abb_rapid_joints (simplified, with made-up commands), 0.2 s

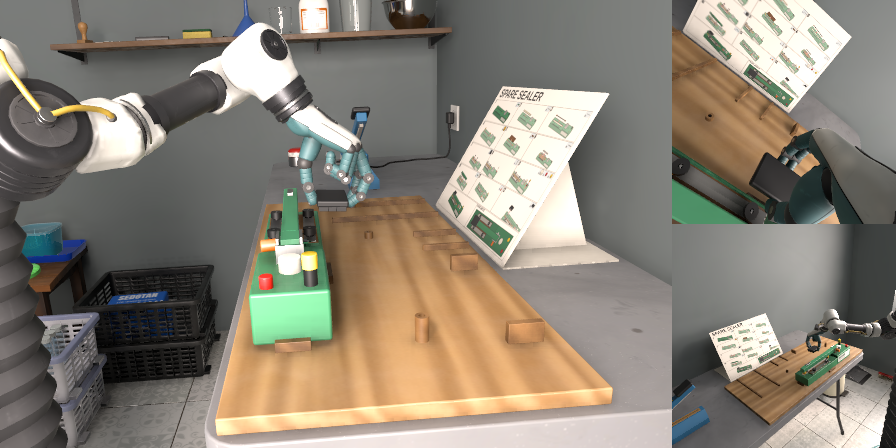R joints 4 29 102 4 -83 55, 434 -443 136, -2 7 -100, 64 -77 -6, 41, tips 15 18 124, 23 74 125, 6 74 126, -10 42 56, -22 41 51. Torso joints 397. Base. Camera -212 -908 315, 78 56 -27, 57 -82 -5
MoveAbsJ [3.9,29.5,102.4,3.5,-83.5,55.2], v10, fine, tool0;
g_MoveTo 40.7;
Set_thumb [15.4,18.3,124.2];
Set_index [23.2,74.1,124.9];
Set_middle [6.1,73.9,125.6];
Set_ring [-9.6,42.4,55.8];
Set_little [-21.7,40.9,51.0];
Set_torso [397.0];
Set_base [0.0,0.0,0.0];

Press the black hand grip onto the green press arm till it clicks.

MoveAbsJ [11.3,17.1,100.8,-7.3,-88.8,50.3], v400, fine, tool0;
g_MoveTo 26.0;
Set_thumb [16.4,37.5,120.2];
Set_index [22.4,65.0,123.0];
Set_middle [6.5,63.7,122.3];
Set_ring [-9.7,42.5,55.4];
Set_little [-21.0,40.1,51.6];
Set_base [-0.1,-0.1,0.0];
